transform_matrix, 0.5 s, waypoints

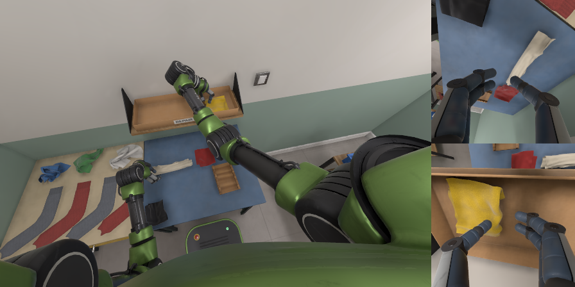R 718 -101 1194, 9 -17 -98, -10 98 -17, 39, tips 0 -28 145, 12 28 147, -12 27 147. L 464 229 991, 8 -24 -97, 94 34 0, 24, tips 0 21 146, 12 -20 146, -12 -20 146. Base. Camera 101 -15 1789, 51 -12 -85, -23 -97 0
right matrix: -0.990 -0.100 0.094 0.718 -0.115 0.979 -0.166 -0.101 -0.076 -0.175 -0.982 1.194; gripper: 0.039; thumb: 0.000 -0.028 0.145; index: 0.012 0.028 0.147; middle: -0.012 0.027 0.147
left matrix: -0.327 0.941 0.082 0.464 0.910 0.337 -0.242 0.229 -0.255 -0.005 -0.967 0.991; gripper: 0.024; thumb: 0.000 0.021 0.146; index: 0.012 -0.020 0.146; middle: -0.012 -0.020 0.146
base: 0.000 0.000 0.000

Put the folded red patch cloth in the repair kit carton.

right matrix: -0.962 -0.223 0.155 0.715 -0.253 0.945 -0.208 -0.101 -0.100 -0.240 -0.966 1.227; index: 0.012 0.027 0.146; middle: -0.012 0.027 0.146
left matrix: -0.328 0.941 0.081 0.464 0.911 0.337 -0.239 0.228 -0.252 -0.005 -0.968 0.991; gripper: 0.025
